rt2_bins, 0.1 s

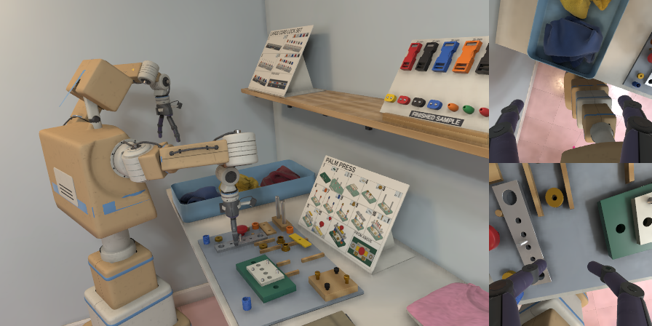R 295 -333 846, 0 -1 -100, -61 -79 0, 56, tips 0 -41 146, 0 31 147. L 377 160 1132, 0 0 -100, 0 -100 0, 126, tips 0 75 146, 0 -74 147. Base. Camera -433 -1287 1497, 61 73 -30, 74 -67 -10

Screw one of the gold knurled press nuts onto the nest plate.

0 132 146 127 128 129 120 167 128 132 128 128 127 128 128 128 128 128 128 128 0 128 128 128 128 128 128 128 128 128
